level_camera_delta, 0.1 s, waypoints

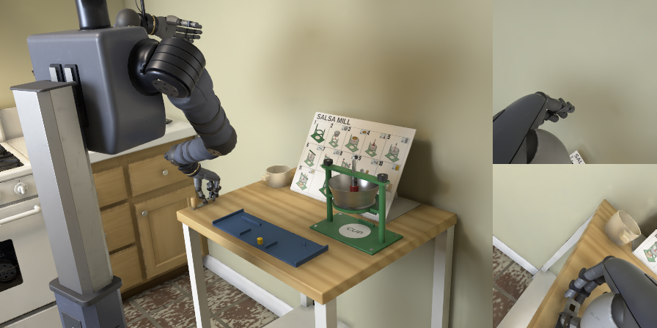R -195 673 1602, 0 100 0, 75 0 66, 16, tips 15 31 124, 24 62 125, 6 62 125, -9 41 58, -21 41 53. L -166 82 1612, 98 19 0, 3 -16 -99, 96, tips 15 12 123, 21 -106 124, 4 -106 125, -13 -107 122, -28 -104 102. Base. Camera 693, -3 33 94, 100 8 0

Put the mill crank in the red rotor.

R501491499500501500485t503526490i498487495m500487494r499501498l500501498 L500500500t500500500 B500500500
